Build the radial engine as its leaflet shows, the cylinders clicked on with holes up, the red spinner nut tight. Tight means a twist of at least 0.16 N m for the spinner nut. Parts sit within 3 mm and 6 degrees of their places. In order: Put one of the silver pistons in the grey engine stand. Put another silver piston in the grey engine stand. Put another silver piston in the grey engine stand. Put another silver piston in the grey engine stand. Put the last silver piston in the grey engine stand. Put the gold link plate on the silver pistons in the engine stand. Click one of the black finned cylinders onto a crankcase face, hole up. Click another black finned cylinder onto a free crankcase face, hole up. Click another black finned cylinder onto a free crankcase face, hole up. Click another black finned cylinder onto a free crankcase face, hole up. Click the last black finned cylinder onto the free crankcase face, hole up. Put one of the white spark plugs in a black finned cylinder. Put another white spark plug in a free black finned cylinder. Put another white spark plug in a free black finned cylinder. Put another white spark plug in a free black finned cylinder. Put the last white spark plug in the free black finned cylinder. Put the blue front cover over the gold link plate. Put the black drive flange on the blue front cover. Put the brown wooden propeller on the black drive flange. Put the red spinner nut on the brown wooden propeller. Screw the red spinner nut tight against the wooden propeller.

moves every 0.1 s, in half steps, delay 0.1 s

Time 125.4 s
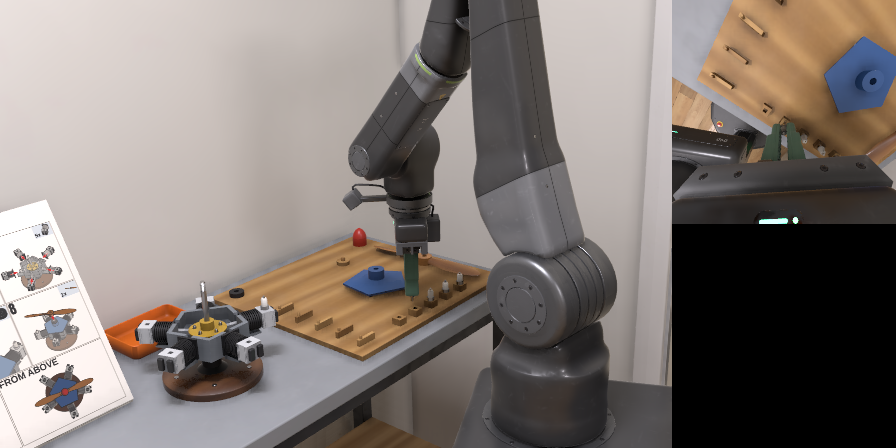C519 R521638559499600500503500600008e544505509

R414468469
R404472464
R397476463
R390478461
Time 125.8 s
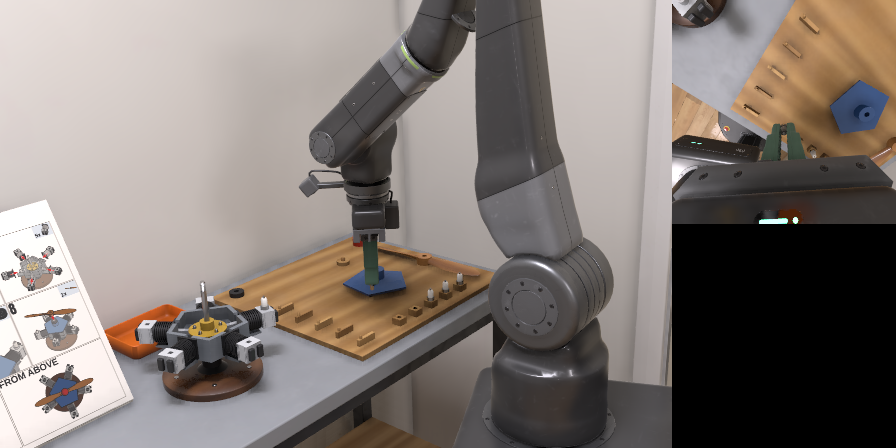C519 R504631553500600500503500600008e543504503

R385480459
R383480457
R383480457
R383480457
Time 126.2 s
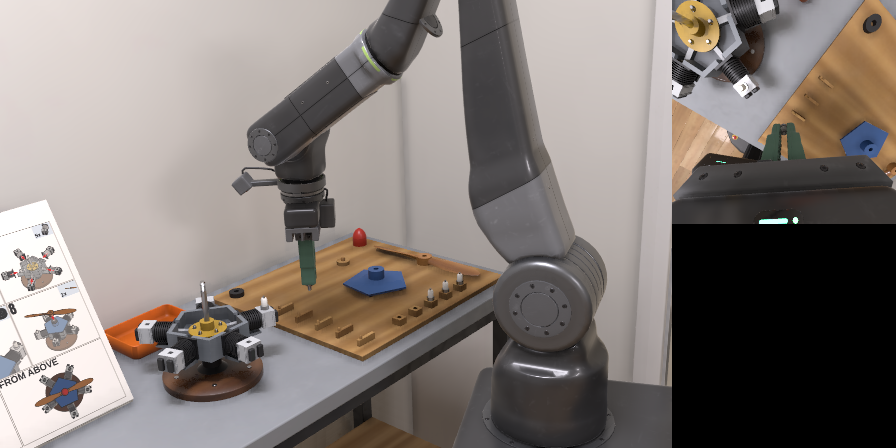C519 R480626544500600500503500600008e534506502

R383480459
R385480459
R388484460
R392488460500500500500
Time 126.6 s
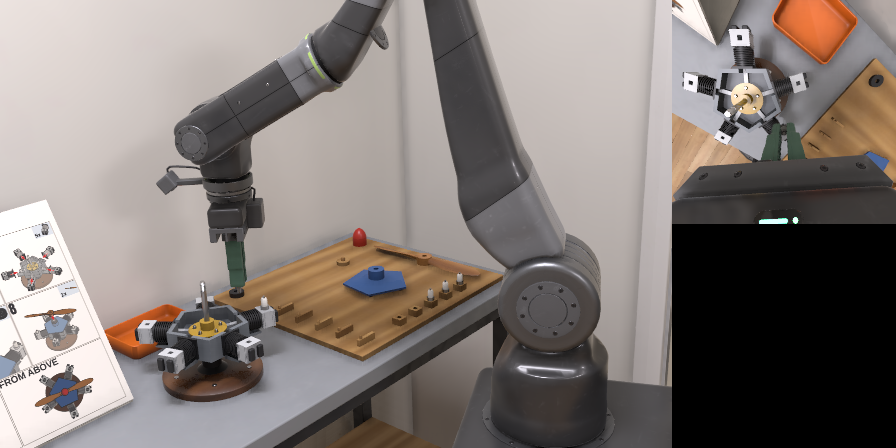C519 R455622536500600500503500600008e522510501

R399494462
R407504466
R427516473
R453528483
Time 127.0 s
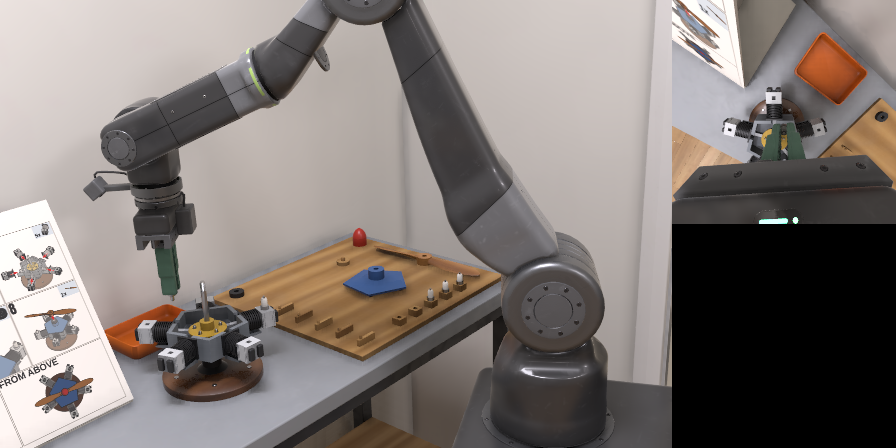C519 R433621528501600500503500600008e508516499

R478526491
R492514496
hold
hold
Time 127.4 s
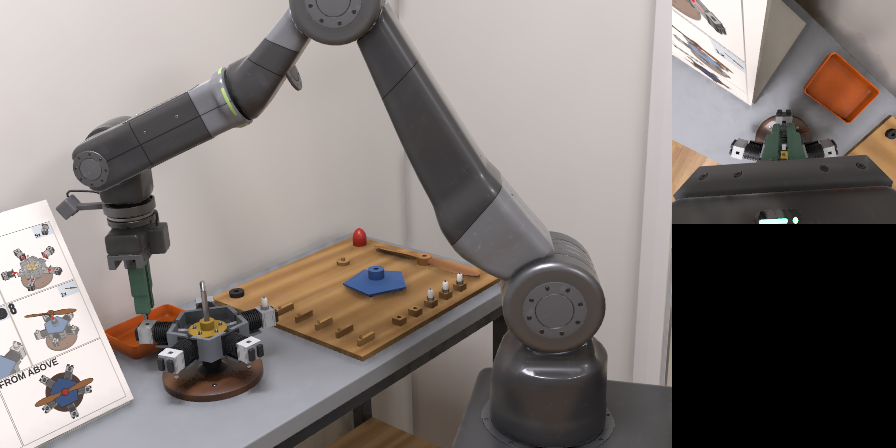C519 R426626525500600500503500600008e501520498

R503504501
R503508501
R503512501
R503512501
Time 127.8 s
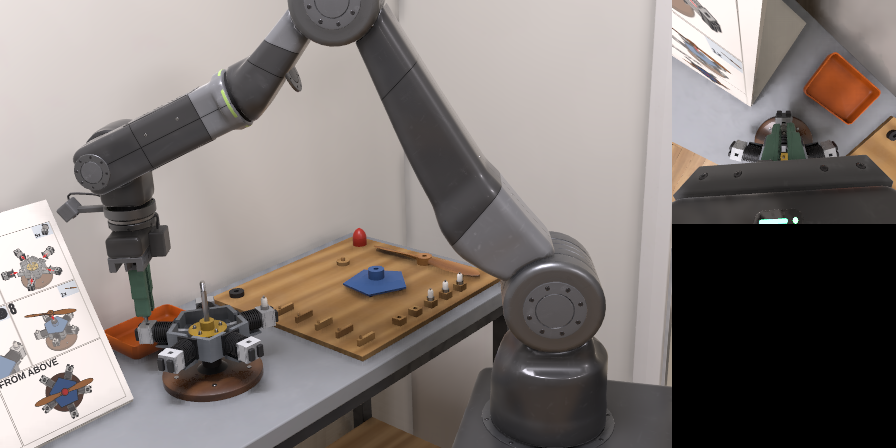C519 R426627525500600500503500600008e501520499

R502514499
R502512499
R502508499
hold
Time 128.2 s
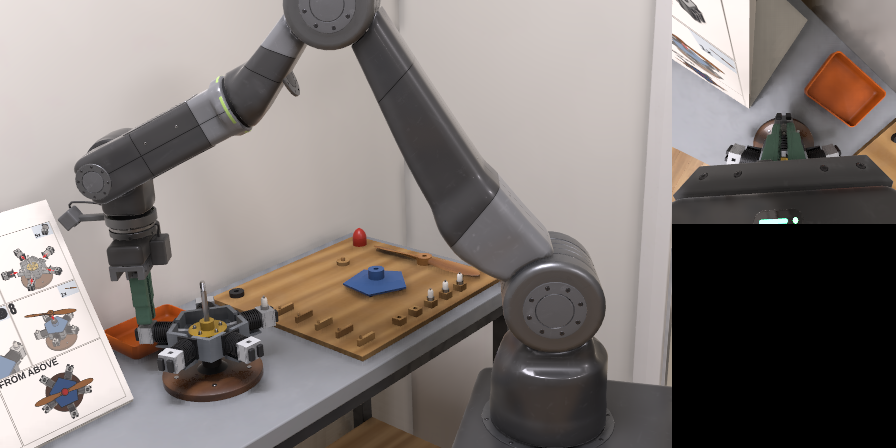C519 R426630525500600500503500600008e499521499

hold
R503500501502500499514
R503500501500500500513
R502500499500500500500
hold
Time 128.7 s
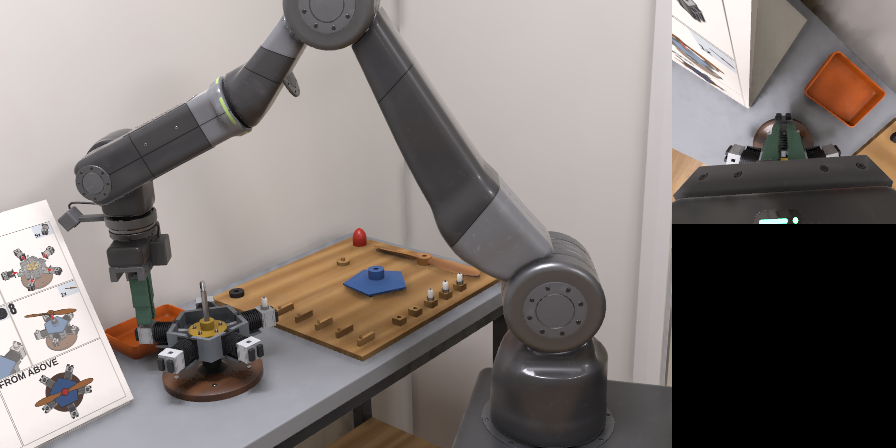C519 R426630525500600501503499600008e499521499

hold
hold
R503490501
R503474501
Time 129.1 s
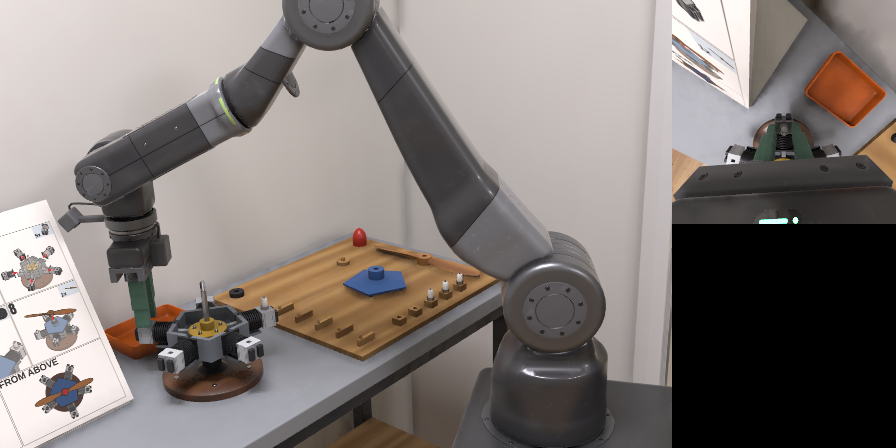C519 R426630525500600501503499600021e499521499

R514452503500500500503
R534432511500502500500
R562434524500504500500
R591458535500506500500
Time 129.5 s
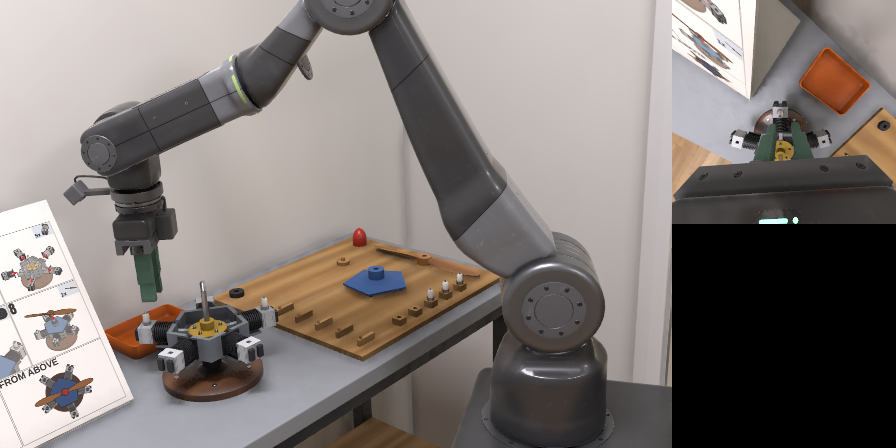C519 R430619527500600501504499600021e505517499

R607486544500508500500
R614506546500508500500
R614518546500508500500
R616524545500508500500
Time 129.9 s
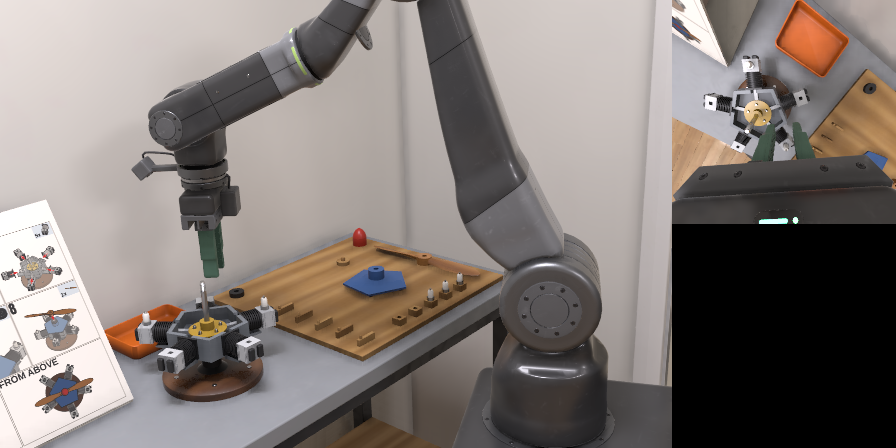C519 R453617536500600500510500600024e521510500

R616524545500510500500
R616524545499510498500
R614524544499508498500
R614524544502508499500
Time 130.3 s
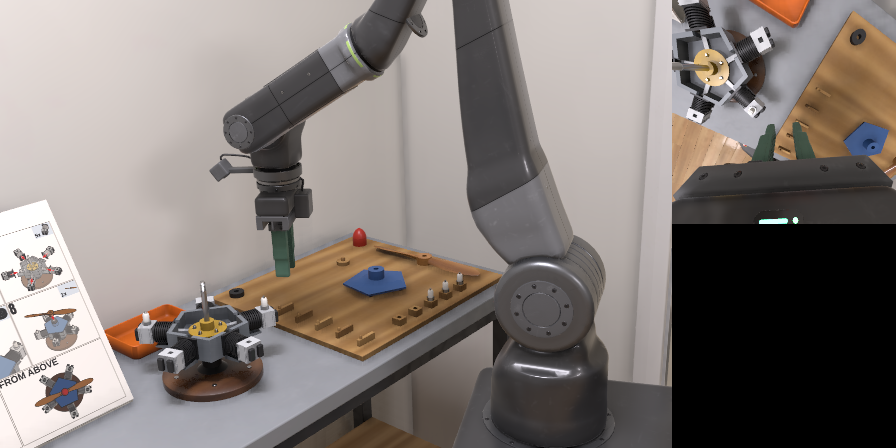C519 R478623546500600500516501599024e534506502

R614524546502508499500
R614524546501508497500
R613526546499508498500
R610526545500508500500
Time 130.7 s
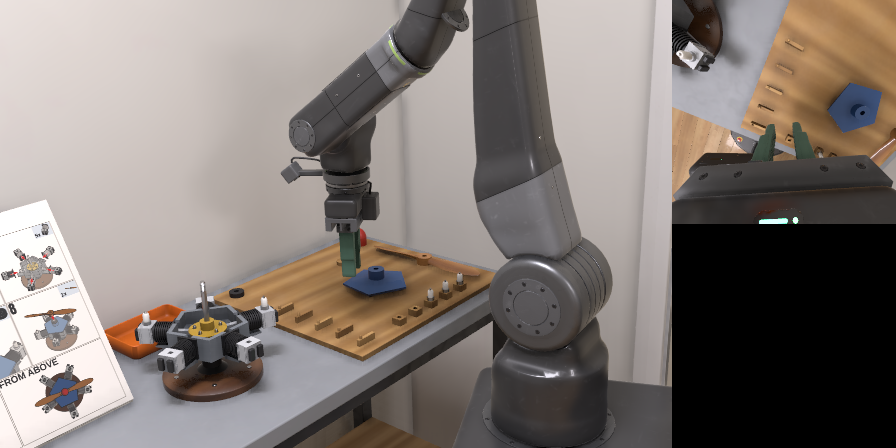C519 R502628556500600500522500598024e542504503

R605526543502508499500
R600528540501506497500
R584530533501506497500
R560532525
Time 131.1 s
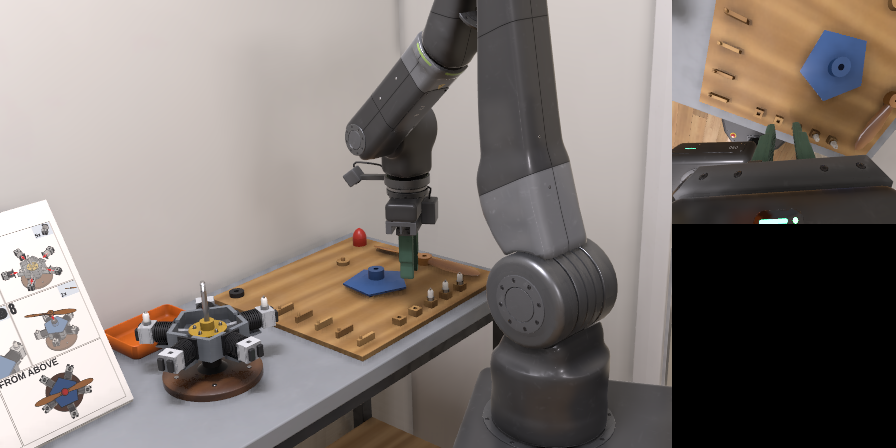C519 R524634564499600499527501596024e546505508

R535524515
hold
hold
hold
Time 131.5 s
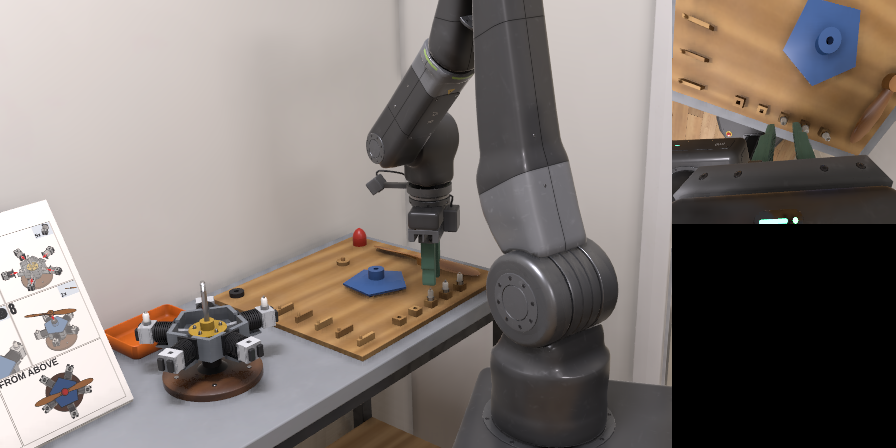C519 R531638567500600500528500596024e545506513

R500500500
hold
R498500501500502500500
R497500499
hold
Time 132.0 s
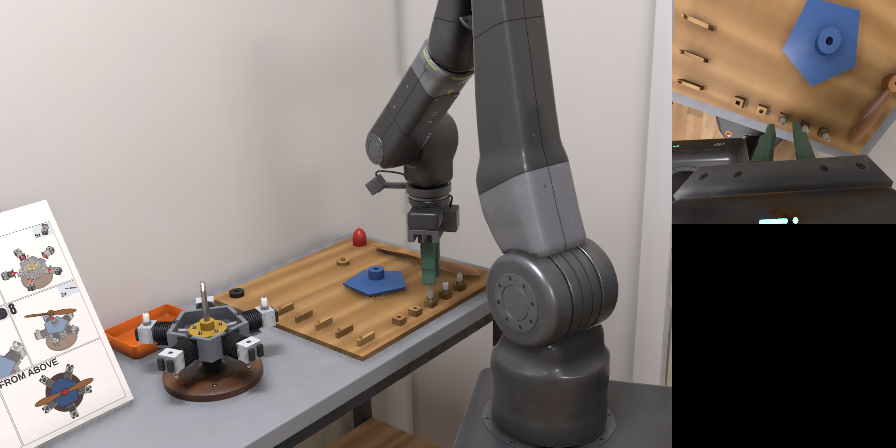C519 R530638567500600500529500596024e545506514

hold
hold
R499514498
R499526498
R499532498
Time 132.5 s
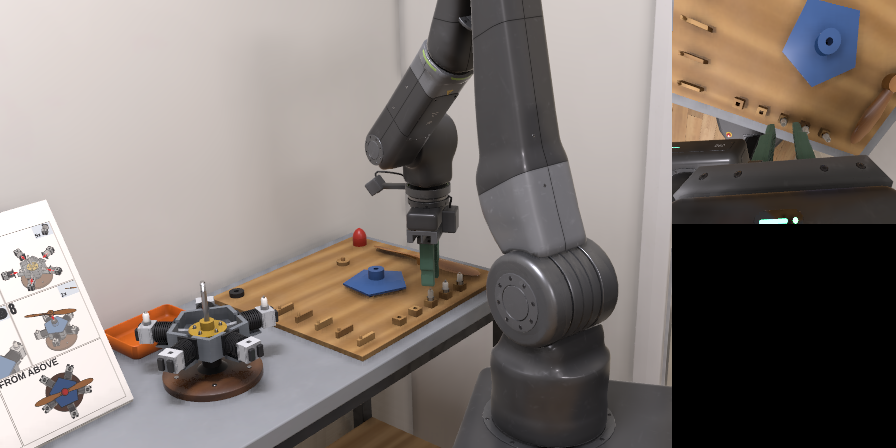C519 R530639567500600500529500596024e545506515

R499528498500500500476
R499518498
hold
hold
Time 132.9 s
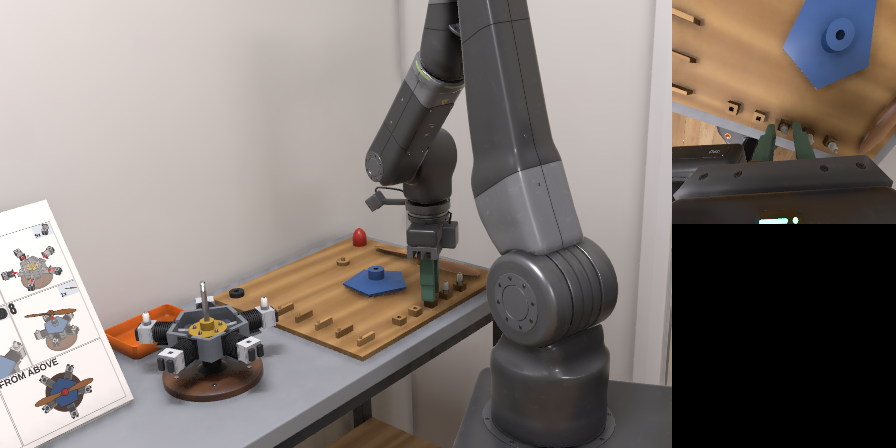C519 R530645567500600499529500596024e541508520

R502498499
hold
R500496500
R500484500
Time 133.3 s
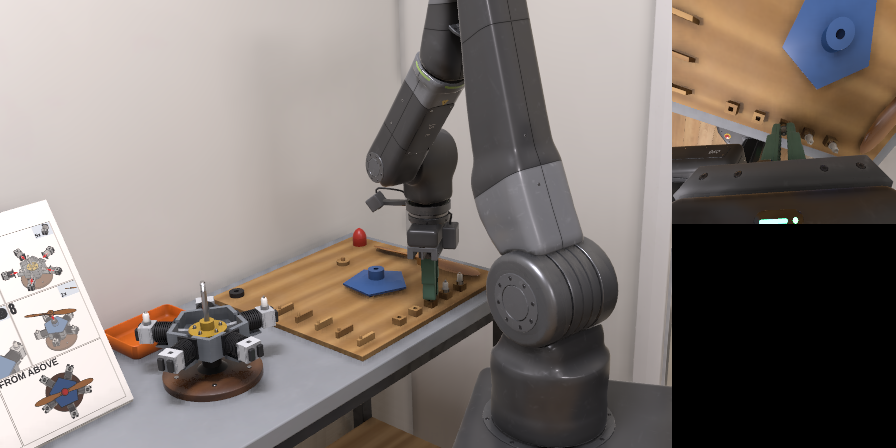C519 R530645567500600500529500596008e541508520

R497472497
R480466480
R460466461
R442470445
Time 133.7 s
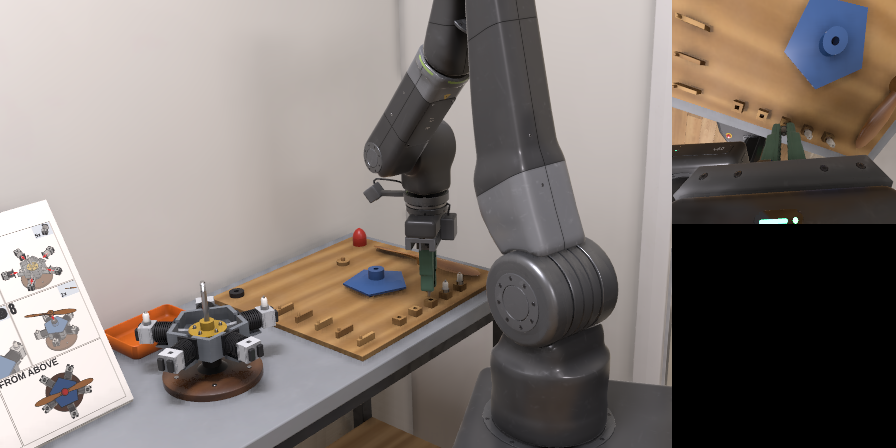C519 R528640566500600500529500596008e544506515

R429474434
R418474426
R411474419
R405476415
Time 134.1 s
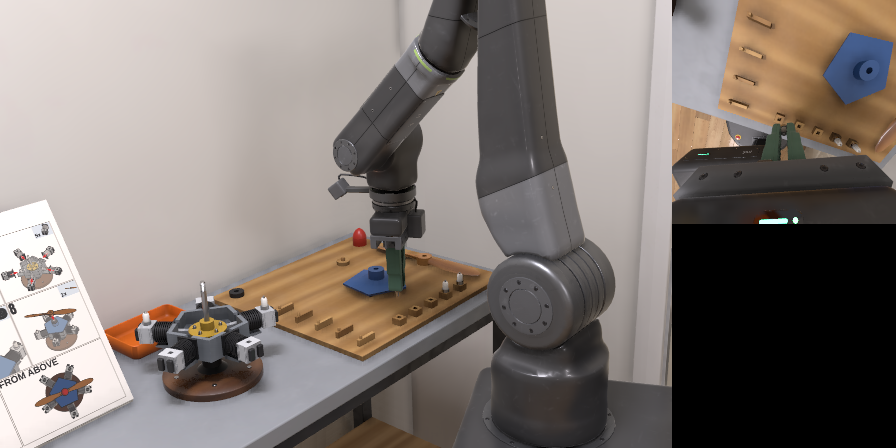C519 R514634553501600500529499596008e545504503

R404476411
R402476410
R402476412
R405478413
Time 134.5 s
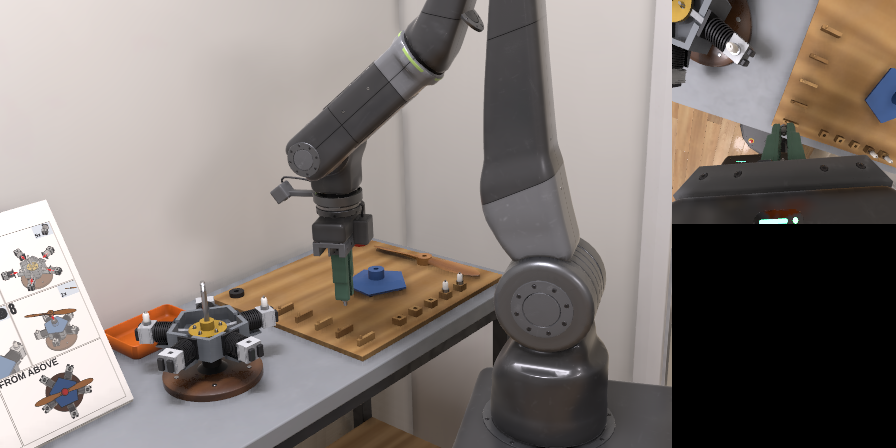C519 R494629534501600501529499596008e545503496

R408478416
R412482421
R420490427
R437500442
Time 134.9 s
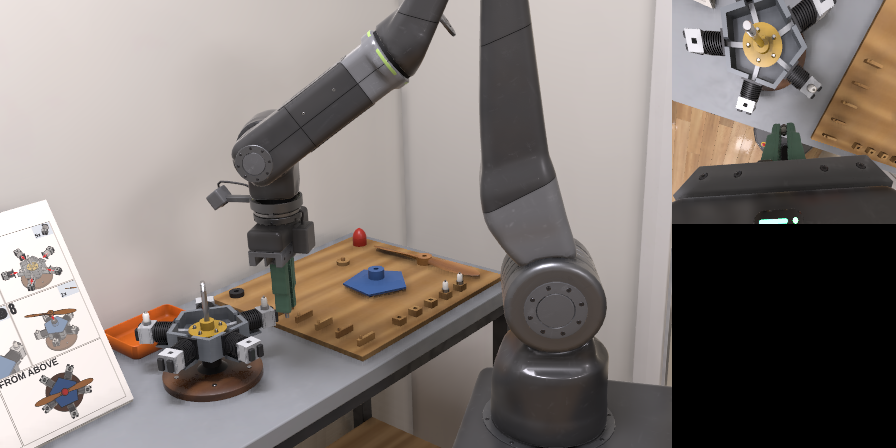C519 R474625517501600500529499596008e538504493

R455508459
R475508479
hold
hold
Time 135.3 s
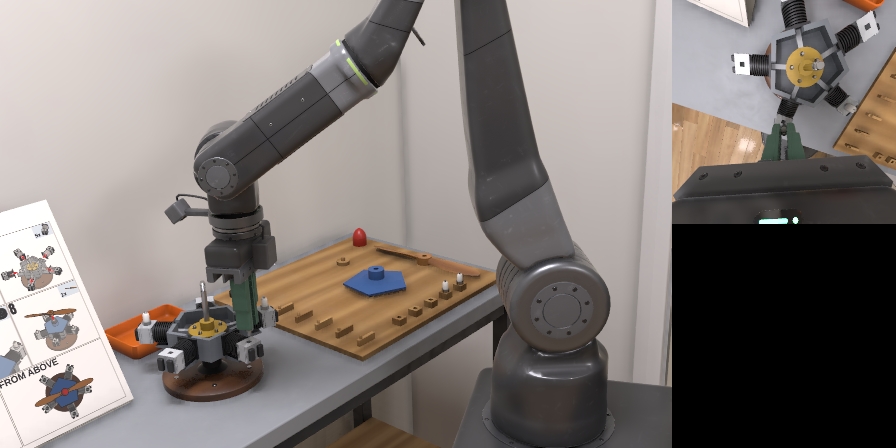C519 R464626507501600500529500596008e531506491

hold
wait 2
R503498501
hold
hold
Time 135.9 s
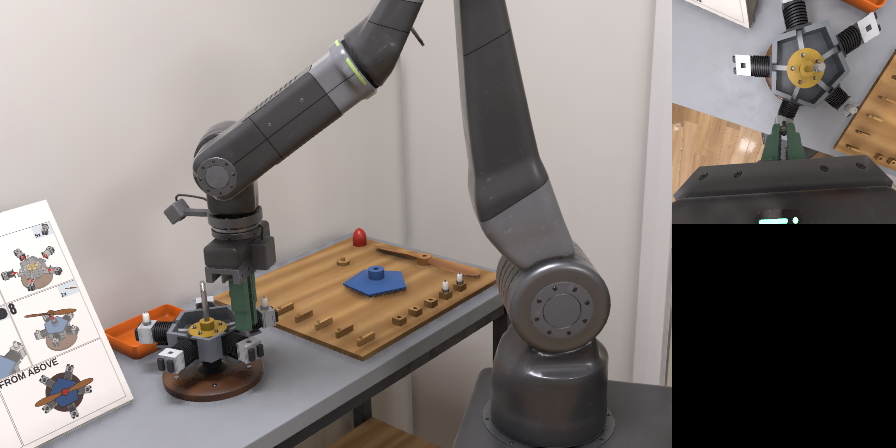C519 R464625508500600500529500596008e531506491

hold
R502504499
R502510499
R502514499
R502514499
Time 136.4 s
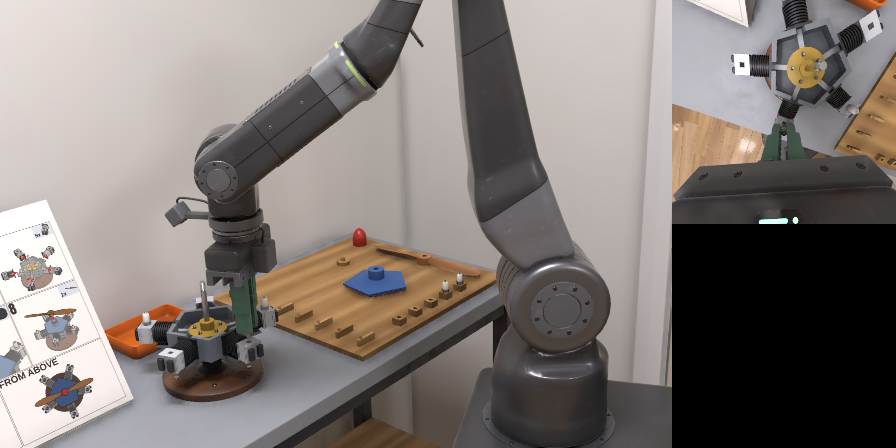C519 R464627508500600500529500596008e531506491

R502514499
R502514499
hold
R502502499
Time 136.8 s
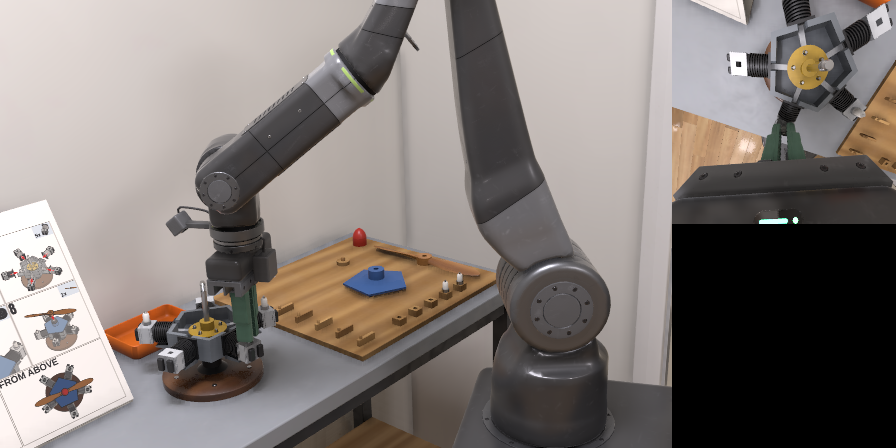C519 R464630507500600500529500596008e528507491

hold
hold
R502500499500500500515
R502500499500500500513
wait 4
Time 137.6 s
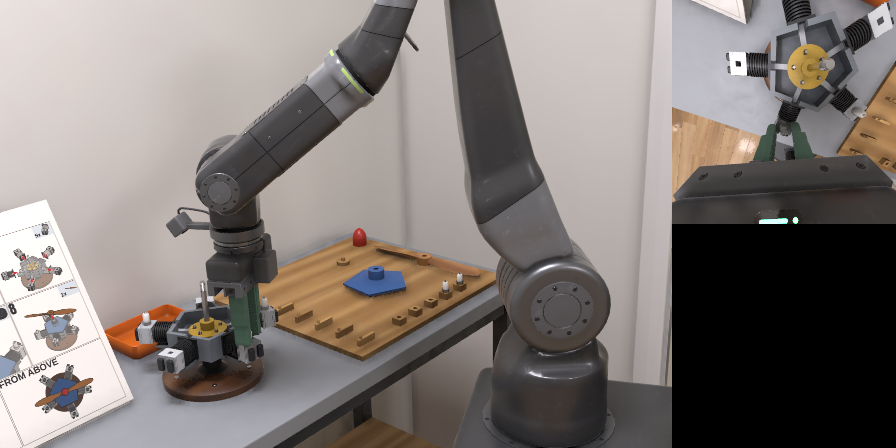C519 R464630507500600500529500596021e528507491

R501490502
R501476502
R512454509500500500503
R527432522
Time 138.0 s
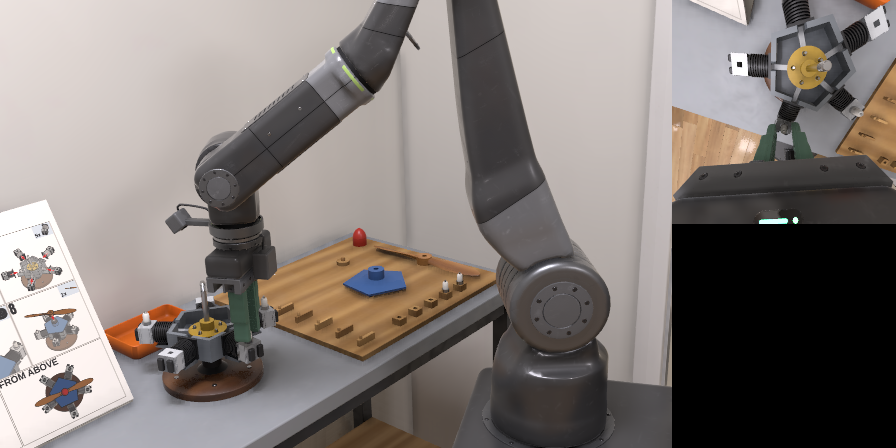C519 R464628508500600500529500596021e530507491

R550436544
R573462565
R586492579
R592512584
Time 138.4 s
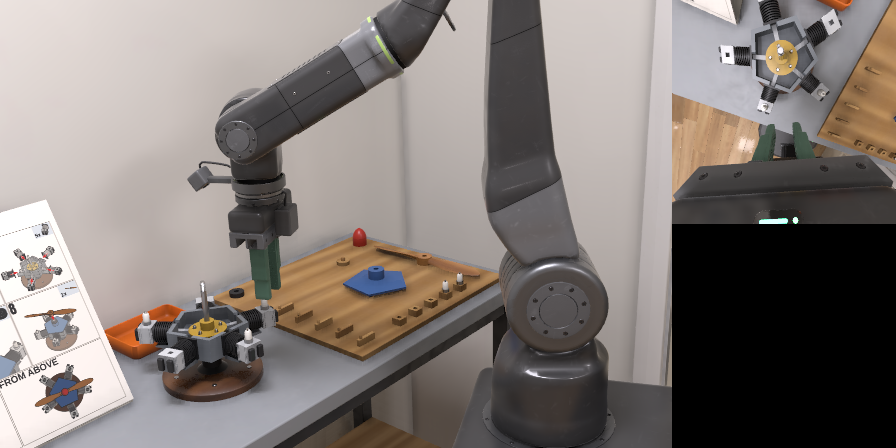C519 R473616516500600500529500596024e544503492

R592522584
R591528582
R591530582
R592530584
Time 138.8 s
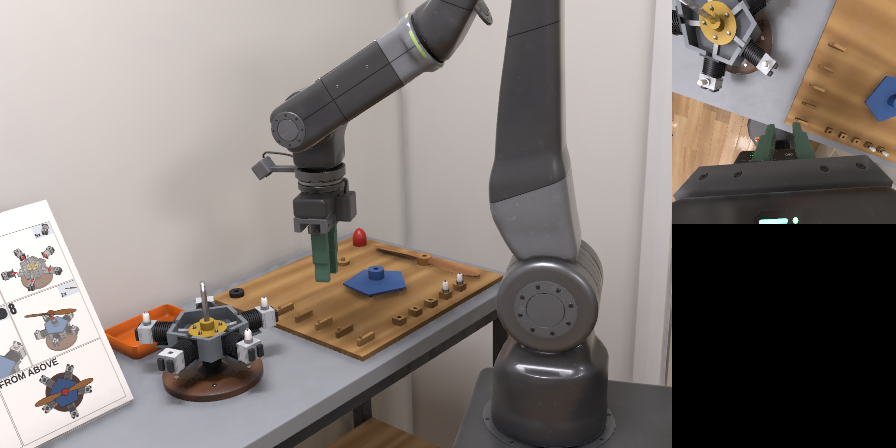C519 R490619532500600499529501596024e552503494

R592530584
R592530584
R589530582
R589530582
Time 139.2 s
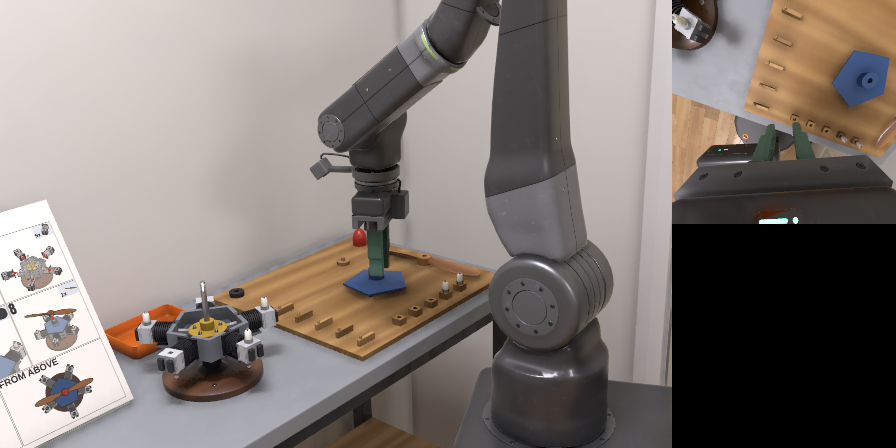C519 R510626549499600499529501596024e551503498

R585532578
R580534573
R567536561
R550534544
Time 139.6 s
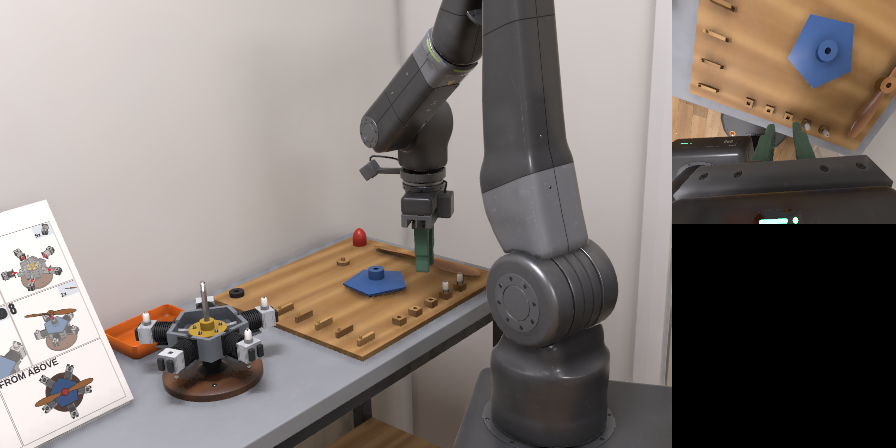C519 R530633568499600499529501596024e548505510

R528524526
R512512510
hold
hold
